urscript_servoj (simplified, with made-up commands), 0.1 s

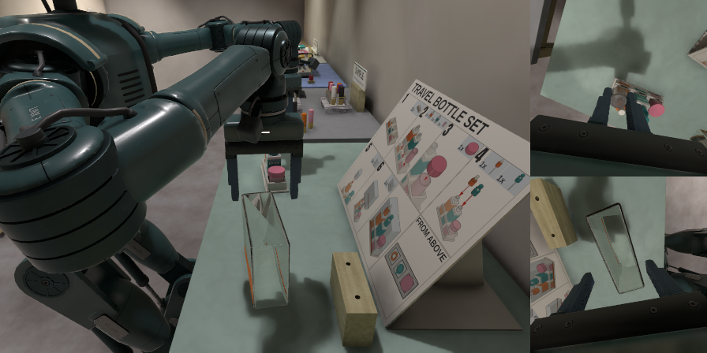R joints 82 70 -71 127 -84 102 -26, 348 -277 159, -1 0 -100, -99 11 1, 82. L joints 93 35 -88 98 92 -94 -110, 469 131 145, 1 1 -100, 12 -99 -1, 23. Torso joints 392. Base. Camera 283 -741 428, 13 88 -46, 99 -15 -2
right: servoj([1.4353, 1.2150, -1.2316, 2.2183, -1.4747, 1.7750, -0.4546])
right: rq_move(65)
left: servoj([1.6300, 0.6065, -1.5354, 1.7168, 1.6135, -1.6328, -1.9136])
left: rq_move(202)
set_torso([0.392])
set_base([0.000, 0.000, 0.0000])

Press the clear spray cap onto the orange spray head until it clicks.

right: servoj([1.4190, 1.2535, -1.2297, 2.2159, -1.4818, 1.7683, -0.6050])
left: servoj([1.6305, 0.6094, -1.5172, 1.8444, 1.6296, -1.6412, -1.8320])
left: rq_move(211)
